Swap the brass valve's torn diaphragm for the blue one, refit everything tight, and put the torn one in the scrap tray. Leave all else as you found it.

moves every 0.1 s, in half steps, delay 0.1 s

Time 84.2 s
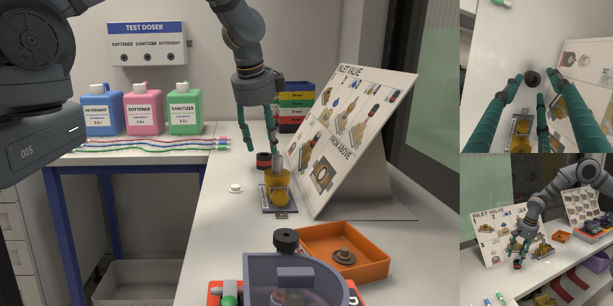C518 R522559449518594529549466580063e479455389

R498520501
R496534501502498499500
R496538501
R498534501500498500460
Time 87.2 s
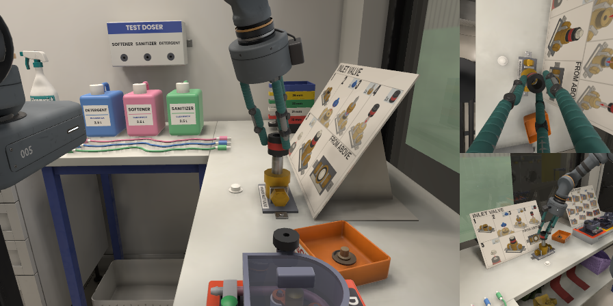C518 R524541403523594527561465571042e468437355

hold
hold
R498502501
R500508503
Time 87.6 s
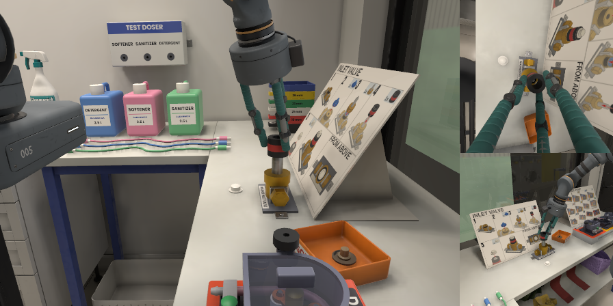C518 R524542403523594526561465571042e469438356

R500516503
R500522500
R499516498
hold
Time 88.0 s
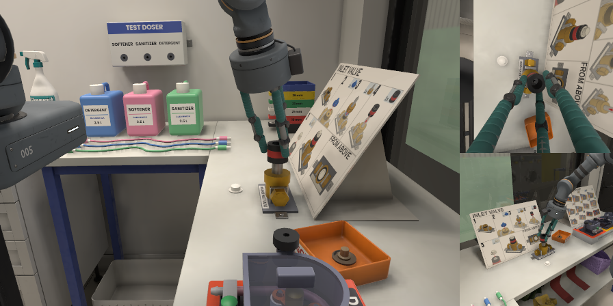C518 R524546403522594526561465571042e470439357

hold
hold
R501508502
R501516502
R500518500
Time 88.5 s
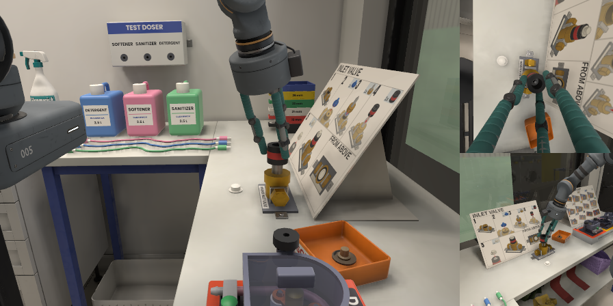C518 R524547403522594526561465571042e471440357

R499518498
R500518500
R500516500
R500510500
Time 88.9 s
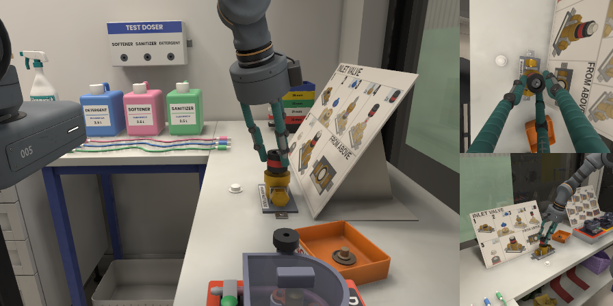C518 R524551403523594526561465571042e472442358

hold
hold
R500502500500500500519
hold
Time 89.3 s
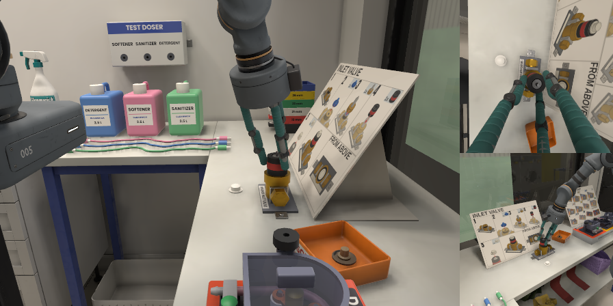C518 R524552403523594526561465571042e473442359

hold
R500500500
hold
hold
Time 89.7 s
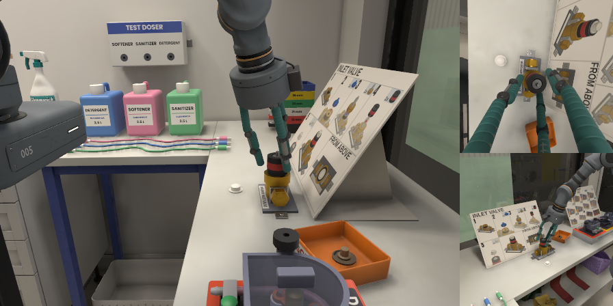C518 R524552403523594526561465572061e473443359

hold
hold
R500478500e488494491
R500456500
R500442500
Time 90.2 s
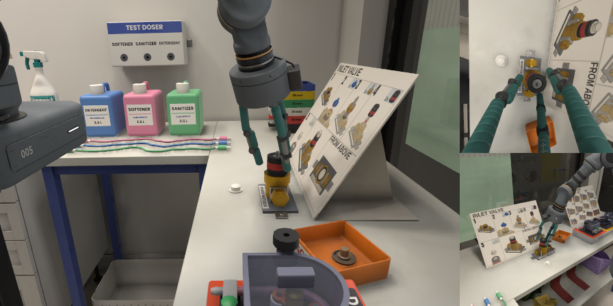C518 R524552403522594526561465572062e472442358

R498442501498500501500
R488452507494492505500
R474470512487486510477
R457508523483480514500
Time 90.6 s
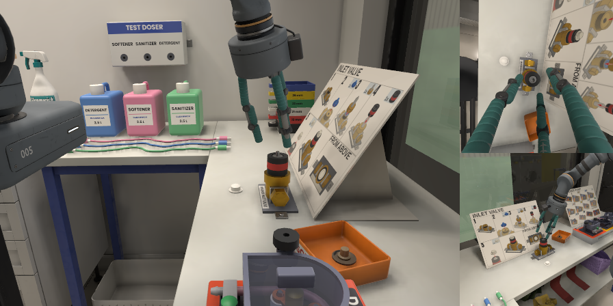C518 R524540404522594526560466572062e468437356

R446542532481476515500
R443566531480474513500
R447574529480474510500
R451580525480474510500
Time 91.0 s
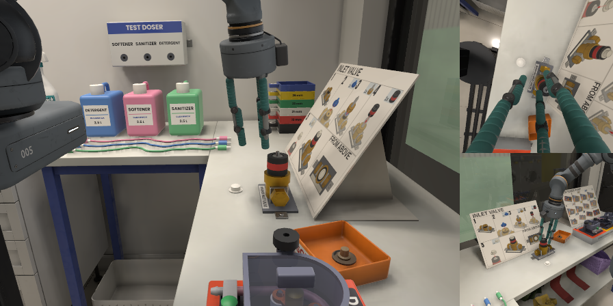C518 R512545409508599514548484586041e470439366

R459580522480476510500
R471572515485484507500
R483558508494492502500
R494532502
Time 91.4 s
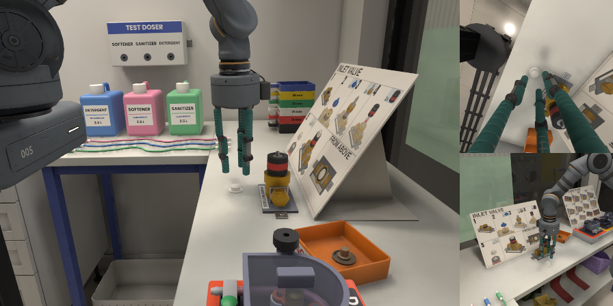C518 R504560413500600502534498594039e476448380

R499508498500500500500
R500500500500500500500
hold
hold
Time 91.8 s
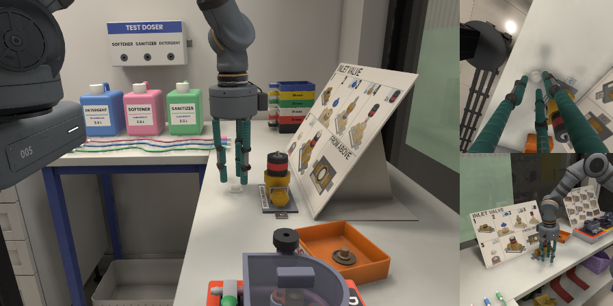C518 R502566414500600500532500595039e477450382

R500510500
R500522500
R498526501
R498522501500500500462
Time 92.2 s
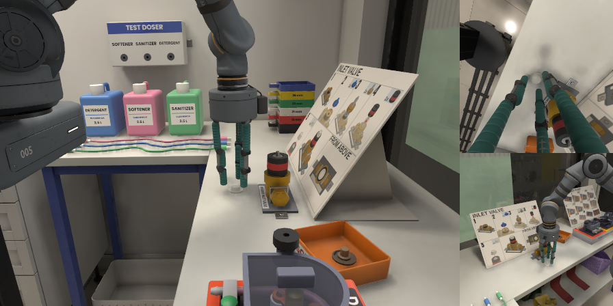C518 R502569414500600500532500595039e477451383

R500512500
R500504500500498500500
R500500500
hold
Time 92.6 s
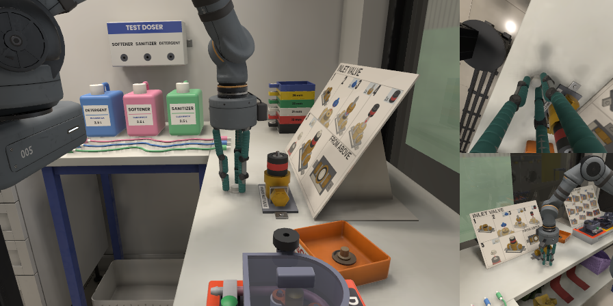C518 R502572414500600500532500595028e478453384

hold
R503474498
R511446494500502500500
R524424489500506500500
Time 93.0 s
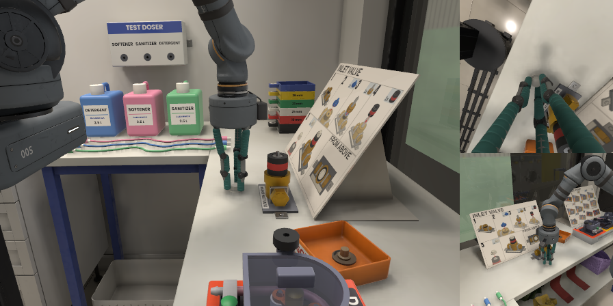C518 R502571414500600500531500595021e478452383

R536412482500508500500
R546410477498510501500
R550412473498512501500
R556418471497512500500
